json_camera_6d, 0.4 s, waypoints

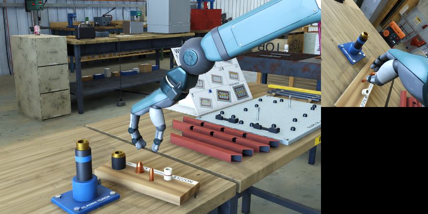R -29 85 849, 0 97 25, -86 -13 49, 24, tips 15 28 125, 21 66 125, 4 66 125. Camera 420, 0 -97 -25
{"arm": {"position": [-0.029, 0.085, 0.849], "rotation": [-0.505, 0.217, -0.835, -0.863, -0.126, 0.490], "gripper": 0.024, "thumb": [0.015, 0.028, 0.125], "index": [0.021, 0.066, 0.125], "middle": [0.004, 0.066, 0.125]}}

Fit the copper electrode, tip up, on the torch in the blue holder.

{"arm": {"position": [-0.017, 0.113, 0.878], "rotation": [-0.535, 0.213, -0.817, -0.845, -0.133, 0.518], "gripper": 0.024, "thumb": [0.015, 0.027, 0.125], "index": [0.021, 0.066, 0.125], "middle": [0.004, 0.066, 0.126]}}
